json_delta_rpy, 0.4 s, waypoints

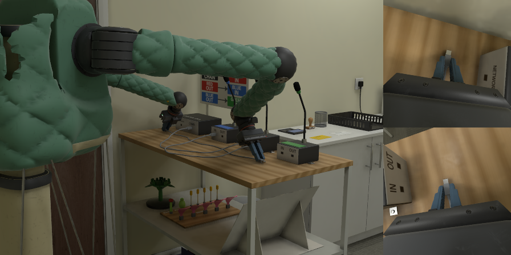R 810 -293 21, -21 -58 -79, -94 33 0, 14. L 1046 421 21, 19 59 -79, 95 -30 0, 14. Base. Camera -907 -1302 529, 77 61 -19, 62 -78 0

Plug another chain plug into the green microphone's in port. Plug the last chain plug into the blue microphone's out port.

{"right": {"position": {"x": 4.5, "y": -7.7, "z": 31.9}, "rotation": {"roll": -0.2, "pitch": -0.2, "yaw": 20.7}, "grip": 0.00}, "left": {"position": {"x": -22.8, "y": -67.6, "z": 48.2}, "rotation": {"roll": -0.3, "pitch": 0.2, "yaw": -20.9}, "grip": 0.00}, "base": {"forward": 0.1, "left": 0.0, "turn_left": 0.0}}
